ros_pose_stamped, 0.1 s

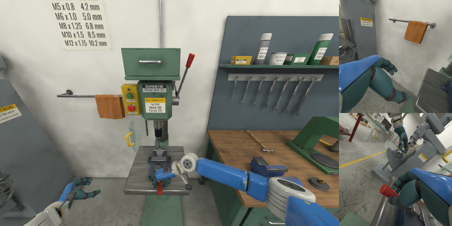R 505 56 1017, 2 21 -98, 5 98 21, 17, tips 12 31 123, 22 62 125, 4 65 125. L 453 350 1095, 63 -43 -64, -56 -83 0, 66, tips 15 -6 124, 21 -87 126, 5 -88 126. Base. Head 0 26. Camera 143 7 1613, 90 0 -44, 0 -100 0
right_pose: {position: {x: 0.5054, y: 0.0555, z: 1.0169}, orientation: {x: 0.025, y: 0.994, z: 0.105, w: 0.006}}
right_gripper: {position: 0.0174}
right_thumb: {thumb_x: 0.0122, thumb_y: 0.0311, thumb_z: 0.1233}
right_index: {index_x: 0.0219, index_y: 0.0623, index_z: 0.1247}
right_middle: {middle_x: 0.0039, middle_y: 0.0646, middle_z: 0.1253}
left_pose: {position: {x: 0.4532, y: 0.3496, z: 1.0946}, orientation: {x: 0.866, y: -0.267, z: 0.404, w: 0.126}}
left_gripper: {position: 0.0661}
left_thumb: {thumb_x: 0.0155, thumb_y: -0.0063, thumb_z: 0.1241}
left_index: {index_x: 0.0214, index_y: -0.0871, index_z: 0.1257}
left_middle: {middle_x: 0.0045, middle_y: -0.0877, middle_z: 0.1257}
base: {forward: 0.0000, left: 0.0000, turn_left: 0.000}
head: {pan: 0.002, tilt: 0.451}

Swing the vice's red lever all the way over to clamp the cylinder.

right_pose: {position: {x: 0.5160, y: 0.0229, z: 1.0117}, orientation: {x: -0.050, y: 0.994, z: 0.100, w: -0.008}}
right_gripper: {position: 0.0018}
right_thumb: {thumb_x: 0.0186, thumb_y: 0.0540, thumb_z: 0.1144}
right_index: {index_x: 0.0199, index_y: 0.0445, index_z: 0.1183}
right_middle: {middle_x: 0.0048, middle_y: 0.0504, middle_z: 0.1193}
left_pose: {position: {x: 0.4542, y: 0.3474, z: 1.0951}, orientation: {x: 0.866, y: -0.267, z: 0.403, w: 0.125}}
left_gripper: {position: 0.0659}
left_thumb: {thumb_x: 0.0155, thumb_y: -0.0058, thumb_z: 0.1241}
base: {forward: 0.0001, left: -0.0001, turn_left: 0.000}
head: {pan: 0.003, tilt: 0.451}
